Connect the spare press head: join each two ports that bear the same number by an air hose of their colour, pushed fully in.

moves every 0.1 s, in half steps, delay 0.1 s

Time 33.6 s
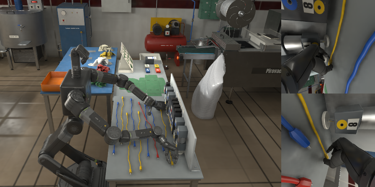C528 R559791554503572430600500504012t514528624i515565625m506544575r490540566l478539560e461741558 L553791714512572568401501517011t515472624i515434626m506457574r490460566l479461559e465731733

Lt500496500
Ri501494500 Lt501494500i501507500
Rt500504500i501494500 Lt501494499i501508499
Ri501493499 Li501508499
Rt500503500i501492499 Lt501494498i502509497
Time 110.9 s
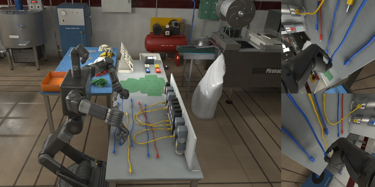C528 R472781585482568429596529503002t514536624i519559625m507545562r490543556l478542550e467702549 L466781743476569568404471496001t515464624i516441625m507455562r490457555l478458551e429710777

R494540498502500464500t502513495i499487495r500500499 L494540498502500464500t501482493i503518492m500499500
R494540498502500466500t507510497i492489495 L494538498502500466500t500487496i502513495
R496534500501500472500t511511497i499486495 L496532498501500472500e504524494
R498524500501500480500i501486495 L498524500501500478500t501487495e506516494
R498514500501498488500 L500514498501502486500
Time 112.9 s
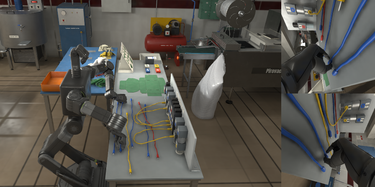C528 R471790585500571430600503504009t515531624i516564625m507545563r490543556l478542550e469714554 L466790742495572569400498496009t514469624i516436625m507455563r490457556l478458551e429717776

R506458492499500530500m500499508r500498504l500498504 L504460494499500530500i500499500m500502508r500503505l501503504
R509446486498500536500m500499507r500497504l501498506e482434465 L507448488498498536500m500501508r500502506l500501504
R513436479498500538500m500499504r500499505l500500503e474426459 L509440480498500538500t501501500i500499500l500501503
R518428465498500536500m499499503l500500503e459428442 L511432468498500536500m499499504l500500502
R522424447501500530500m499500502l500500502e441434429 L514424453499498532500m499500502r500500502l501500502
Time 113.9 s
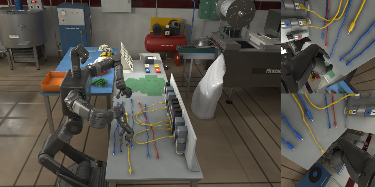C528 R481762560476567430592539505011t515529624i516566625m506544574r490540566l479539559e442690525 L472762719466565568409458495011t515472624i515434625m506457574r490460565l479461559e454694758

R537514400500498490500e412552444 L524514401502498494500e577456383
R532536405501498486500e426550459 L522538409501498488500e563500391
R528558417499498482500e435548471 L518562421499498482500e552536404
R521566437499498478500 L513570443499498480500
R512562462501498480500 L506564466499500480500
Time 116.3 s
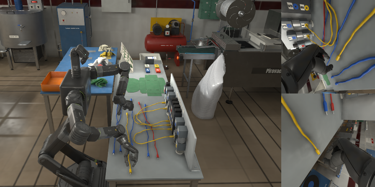C528 R491780535492571430598518507011t515529624i516566625m506544574r490540566l479539559e423704515 L478780695478570568403477492011t515472624i515434625m506457574r490460566l479461560e471701729

R496518502501500488500 L496518502501502484500
R496524502501500484500e492516498 L496524502503502480500
R496530502501500482500 L496530502503500478500
R496534504501498482500 L496532500501500478500
R498532504501498486500 L498530502501500482500
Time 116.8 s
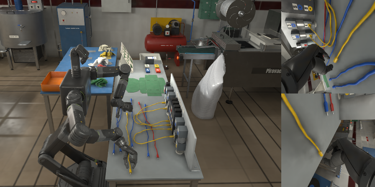C528 R490786535500572431600506507011t515529624i516566625m506544574r490540566l479539559e423708515 L478786695489571569401492493011t515472624i515434625m506457574r490460566l479461560e472707725

R498526504500500490500 L498528502501500488500e505518480
R500516502 L498520502e503512486
R500508500 L500512502
hold
R498500502t500499500 L498502502
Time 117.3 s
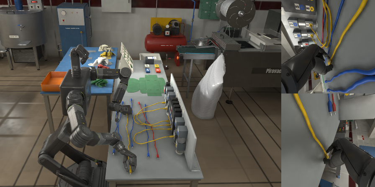C528 R491791536505572431600500507011t515529624i515565625m506544574r490540566l479539559e425710516 L478791695495572570400500492011t515472624i515434625m506457574r490460566l479461560e472710722

Ri499501500
Rt500504500i500495500 Lt500497500i500504500
Rt500504500
hold
Rt500503501i501493500 Lt500497501i501506500
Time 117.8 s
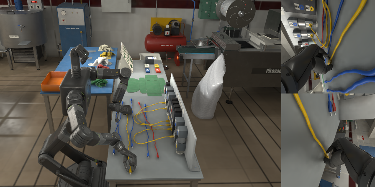C528 R491791536505572431600500507007t515532624i515563626m506544574r490540566l479539559e425710516 L478791695495571570400500492008t515469624i515435626m506457574r490460566l479461560e473710722

Rt500503501i501493500
Rt500503500i501493499 Lt500497501i501506500
Rt500502500i501494499 Lt500495500i501508500
Rt502513495i503484494m500500499r500500499l500500499 Lt500494499i501508499
Rt503525490i505473488m500500497r500500497l500500497 Lt501497499i501505499
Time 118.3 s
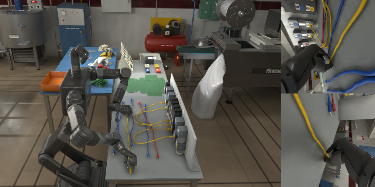C528 R491791536505572431600500507003t515533625i516559626m506544574r490540566l479539559e425710516 L478791695495571570400500493003t514466625i515439627m506456574r490460566l479461560e473710722

Rt504534484i507465482 Lt502486495i503516494m500500498r500500498l500500498
Rm500500497r500500497 Lt503474489i505528487m500500497r500500497
Rm500500497r500500497l501501498 Lt504466484i507536481l501500497
Rm500500497l501501498 Lm500500497r500500497l501499497
Rm500500497r500500497l501501498 Lm500500497r500500497
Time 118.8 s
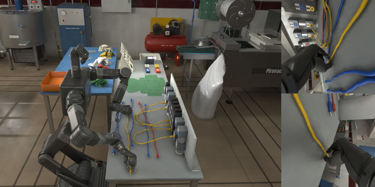C528 R491791536505572431600500507001t515535624i516558626m506544569r490540561l479540555e425710516 L478791695495571570400500493000t514464624i516441626m506456571r490460563l479460557e473710722

Rm500500497r500500497l500500498 Lm500500497r500500497l501500498
Lt505468484m500500497r500500497l500500498
Rm500500497r500501498l500500498
R496496502500500502500 L498498502m500500497r500499497l500500498
R498474504500500508500 L498480502500500508500
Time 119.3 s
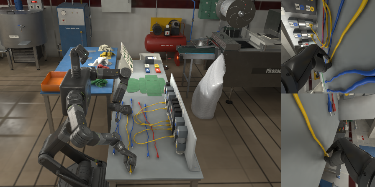C528 R490791536505572431600500508001t515535624i516558626m506544565r491541558l479541552e425710516 L478791695495571570400500493000t515463624i516441626m506456567r490460559l479460554e473710722

R498446506499500516500m500501497r499501499l500501499 L500454502499500518500m500500497r500499498l500499498
R493416514499500526500t503525489i505473487r499501498 L500428504499500528500t504475490i505528487m500500497r499499498l500499498
R483404521498502536500t502517494i503481492l500501499 L494414508498502536500t503483494i503521492e488424538
R471404529498502540500r500501499l500501499 L485410515498502538500t503485495i503519493m500499498l500499499e484404535
R458412536496502540500t503520493i504478491r500502499e514474503 L477414523498502540500i503518493r500499499l500499499e476408537
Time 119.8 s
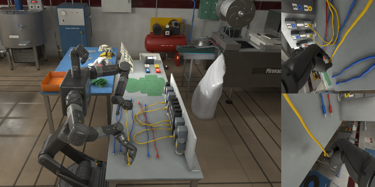C528 R487773539488571430597523507003t515534624i516558626m506545563r490542556l478542551e422705514 L477774696479569569403476494001t515465624i516441626m506456563r490458556l478459551e470695729

R442424543496504540500t503524491i505475489e524472509 L464420534498502540500t502482493i504520492r500498499e465430557
R436436549496504538500t503527488i505472487e536468512 L454428544496502538500t502479492i504523490e461452566
R436460547497504532500t504530486i506470484 L450452550497502532500t502475490i504526488e461468566
R446472538497504524500t505533484i507467482 L458468544497502522500t503472488i503529486e466478555
R467486523497504514500t504532485 L475484527499502512500t504474489i502527487e481490531
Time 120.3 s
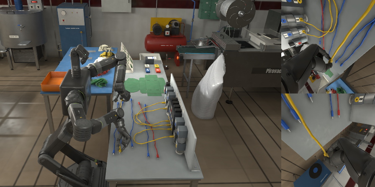C528 R472759550467562429586550504002t515535624i516558626m506545562r490543556l478542551e428699517 L466759706461562568414449497001t514464624i519441626m506455563r490457555l478458551e461682744

Lt504482494i500519492m500500499
Rt504529487i506470485 Lt504484495i501517494
Rt502522491i504477490
Rt502515495i503484494m500500499
hold
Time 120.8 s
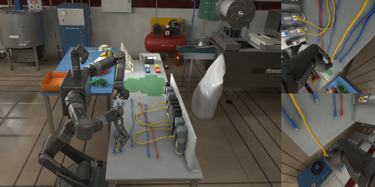C528 R470758550465561429585552503002t515535624i518558626m506545562r490543556l478542551e429699517 L465758707460561569415448497002t516465625i516441626m506455562r490457555l478458551e461682745

hold
Rm500500501
hold
hold
hold
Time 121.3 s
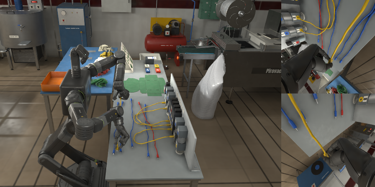C528 R470758551465561429585552503003t516534624i517558626m506545563r490543556l478542551e429699517 L465758707460561569415448497002t516465625i516441626m506455562r490457555l478458551e461682745

hold
hold
hold
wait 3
R514496507502492496500 L514498495498508496500
R529496513506484490500 L533496489496516490500
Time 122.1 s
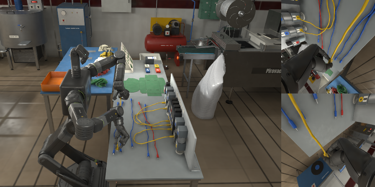C528 R470758551465561429585552503003t516534624i517558626m506545563r490543556l478542551e429699517 L465758707460561569415448497002t516465625i516441626m506455562r490457555l478458551e461682745

R549496518509476484500 L551494482493524486500
R561496523511470482500 L563496477491530482500
R567494525511466480500 L569498475489534479500t501483494i503518493m500500501
R567496525511466480500t503520493i503480492 L569498477489534479500t501482493i504520492
R567496525513466481500t503523491i503477490 L567498477489534479500t501478491i504523490
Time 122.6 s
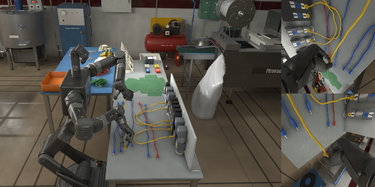C528 R485758555491570429588539527003t516534624i517558626m506545563r490543556l478542551e429699517 L480758702486569571411460521002t516465625i516441626m506455562r490457555l478458551e460682745

R567498525513466481500t504526489i504474488 L567500477489536479500t502475490i505526489e494502510
R565498523513464481500t504529487i503471485 L567502475489536481500t503472488i503529486e493506514
R565500523513464483500t505531486i503468483 L567502477489536483500t506470486i502532483e491508518
R565500525513464483500t506532484i506467482 L567504477489536483500t508467484i506534481e491512520
R565502525511462484500 L567506477487536483500i507534482e491514518
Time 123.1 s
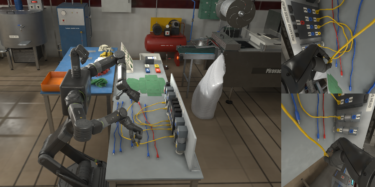C528 R504759561522576439580522556002t516535624i516558626m506545563r490543556l478542551e427701516 L499759695518575564417477551001t513464624i516441626m506455563r490457555l478458551e459683748

R565504525511462484500 L565510475489538485500
R563506523511462486500t502532485 L565510477489538487500t508467484
R561508523511462488500 L563512477489538487500
R561510525510460490500 L561514477490538490500
R559514527508460492500e528492511 L559518475490540492500
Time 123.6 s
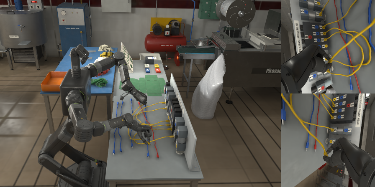C528 R521761568548577457559508580001t519535624i516558626m506545563r490543556l478542551e430702517 L517762687545576546436492576001t514464624i516442626m506455563r490457555l478458551e458689752

R553514524508460494500e533486516 L555522474492540496500
R547514522506462496500t499531485 L549524478494538498500
R541514520504466498500e537494520 L543524478494536500500
R539516518502468500500t498528487i506469484e539514522 L539524480496532500500
R541520518502468500500t498521492i505477490m500500499e539538522 L541526480496532500500
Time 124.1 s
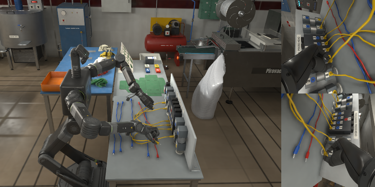C528 R534765574560577479531502595002t518535624i516558626m506545563r490543556l478542551e439700522 L531768680559577525464497593001t515464624i516442626m506455563r490457555l478458551e460692750

R545524520502466500500t497514495i503483493 L547530478496532502500t506470486i506530485
R557532523502464500500 L559538479496534502500t505474489i505526488
R571534523502464500500i503483494 L573540479496534500500t503481493i503519492m500500499
R565536519502472500500t499518494i503482493m500500501 L567540485498528500500i503520492
R553530514502482498500t500516495i503484494 L554530490498518500500t501482494i503519493
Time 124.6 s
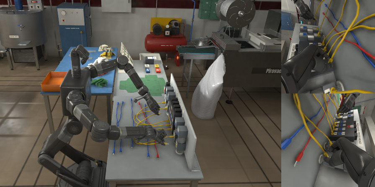C528 R549773579562578498502500600003t515534624i516558626m506545562r490543556l478542551e453715533 L546777674563578506491499600001t517465624i516441626m506455562r490457555l478458551e469690731

R532516507500492498500i503483494 L532516497t501484495i503517494
R514506505 L514508501e509520482
R504500502 L504502502t501483494e500512498
R502500502 Lm500500501e502512500
hold
